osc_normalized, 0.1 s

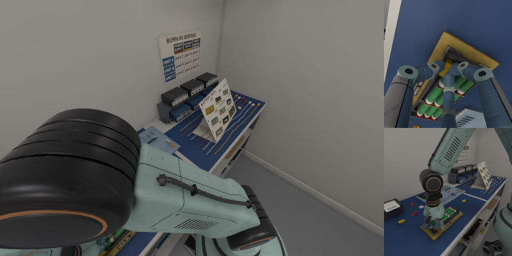R 277 358 42, 5 -5 -100, 100 0 5, 5, tips 0 -14 146, 6 6 145, -6 6 144. Base. Camera 26 149 680, 47 -53 -70, -75 -66 0

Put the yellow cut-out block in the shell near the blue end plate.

[0.000, 0.000, 0.000, 0.000, 0.000, 0.000, 1.00, 0.000, -0.031, 0.014, 0.024, 0.022, 0.018, -0.022, 0.021, 0.015, 0.000, 0.000, 0.000]
